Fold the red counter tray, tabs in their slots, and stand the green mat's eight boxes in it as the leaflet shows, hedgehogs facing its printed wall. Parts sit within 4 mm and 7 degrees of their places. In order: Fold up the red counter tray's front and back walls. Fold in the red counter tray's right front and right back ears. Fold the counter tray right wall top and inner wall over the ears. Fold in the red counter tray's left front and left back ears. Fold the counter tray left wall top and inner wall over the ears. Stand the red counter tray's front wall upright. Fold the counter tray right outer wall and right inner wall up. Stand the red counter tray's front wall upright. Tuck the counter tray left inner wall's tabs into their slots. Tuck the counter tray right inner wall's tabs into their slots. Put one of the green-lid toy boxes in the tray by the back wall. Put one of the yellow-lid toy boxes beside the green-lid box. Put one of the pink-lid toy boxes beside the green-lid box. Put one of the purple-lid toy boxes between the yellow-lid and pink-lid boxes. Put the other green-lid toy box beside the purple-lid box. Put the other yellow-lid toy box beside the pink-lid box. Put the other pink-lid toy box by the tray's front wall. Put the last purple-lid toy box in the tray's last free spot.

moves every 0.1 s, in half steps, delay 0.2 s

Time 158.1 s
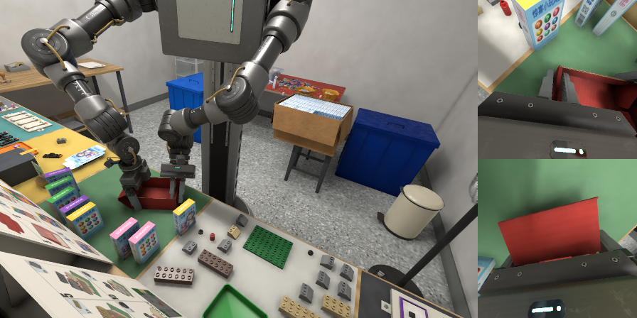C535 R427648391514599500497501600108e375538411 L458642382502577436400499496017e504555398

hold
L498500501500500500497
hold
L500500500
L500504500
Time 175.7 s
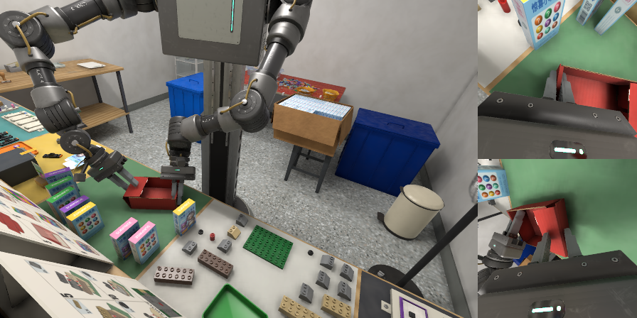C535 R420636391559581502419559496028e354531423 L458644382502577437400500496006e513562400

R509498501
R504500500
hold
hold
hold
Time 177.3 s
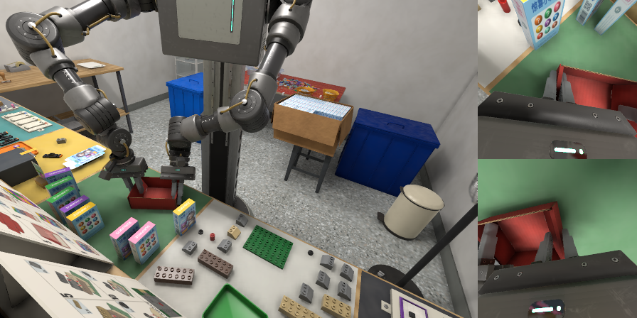C535 R422642391510599500401510496020e374530408 L458644382502577437400500496006e513562400

R498504490478498509500e495514509
R496498484468498507500e476520521
R493496479464496507500
R493496479462496507500
R497496477462496507500e479530526
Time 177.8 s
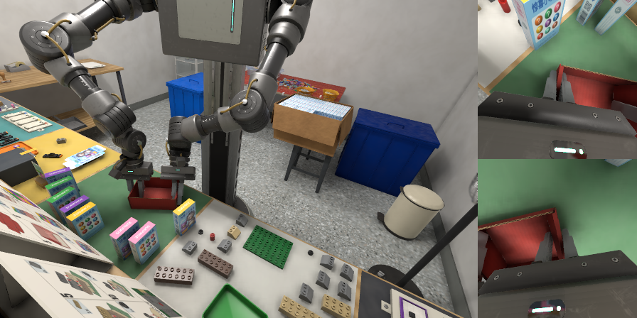C535 R422645389497599485400496495020e378534408 L458644382502577437400500496006e513562400

R498496479462496507500e478532529
R494494481462498507500e482526525
R495494483466498506500e489520520
R496494486469498504500e495516513
R497496488474498505500e505508502
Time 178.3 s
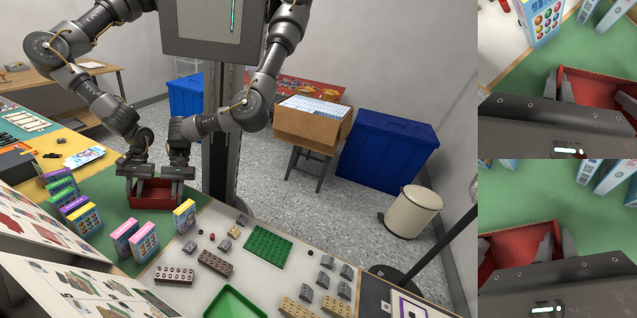C535 R421644383492588453401488494020e373540414 L458644382503577437400500496006e513562400

R498496490480498504500e510502493
R499496492488498503500e508500494
R500498496492498501500e504502498
hold
R500500500
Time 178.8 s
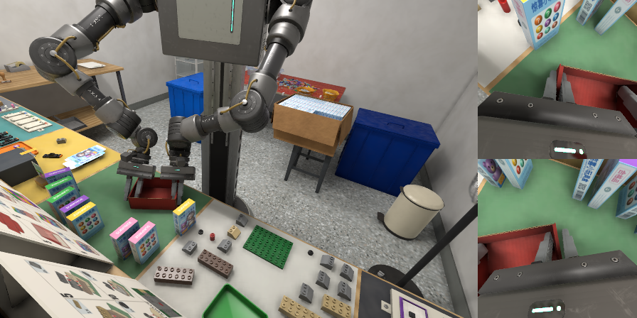C535 R420642380489576436402483496020e374543415 L458644382503577437400500496006e513563400

hold
hold
R499506498
R499512498e501510508
R499512498e500514511
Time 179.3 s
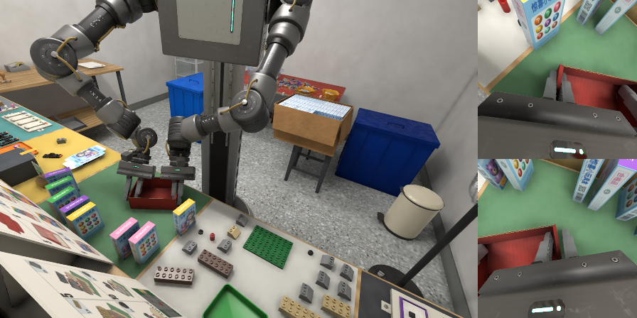C535 R420642380490575435402483496020e374543415 L458644382502577437400500496006e513563400

R499510498497500499500e502512506
R499508498496500500500e505510502
R499510498494500501500e509510501
R498510496494500501500e513510501
R498514496491500499500e517510499
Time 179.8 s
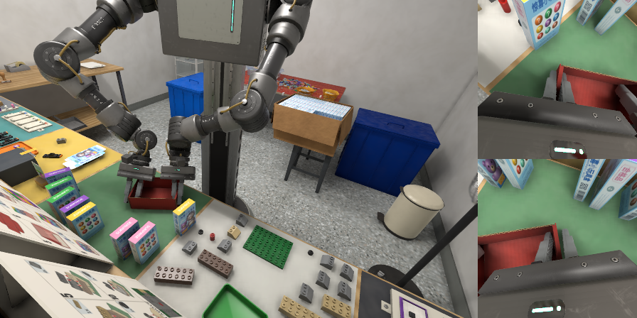C535 R420644380490574434402483496020e374545417 L458644382503577436400500496006e513563400

R498514496491500499500e518510497
R498514496
hold
hold
R498514496492500501497
